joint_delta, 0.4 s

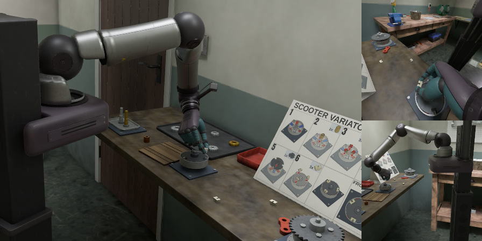R joints 31 78 43 77 107 -96 34, 499 -184 92, 10 -52 -85, -98 -19 1, 6, tips 15 32 124, 16 61 125, 7 45 63, -10 42 56, -22 42 51. Torso joints 849. Base. Camera -611 -820 624, 79 52 -33, 57 -82 7

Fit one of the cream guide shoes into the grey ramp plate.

R485517497467502497500494t501514496i502486495m500500500r500500500l500500500 B500500500
